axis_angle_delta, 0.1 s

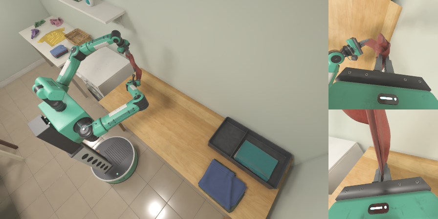R 728 31 246, 75 44 -50, 51 -86 1, 4. L 751 81 531, 29 0 -96, 95 14 29, 7. Base. Camera 143 -981 1415, 35 41 -84, 66 -75 -8

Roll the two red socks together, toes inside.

right position: -1.2 0.3 0.0; rotation: 0.11 0.01 0.99 4.5; gripper: 0.0
left position: -0.7 0.8 0.2; rotation: -0.31 0.12 -0.94 4.8
base: 0.0 0.0 0.0
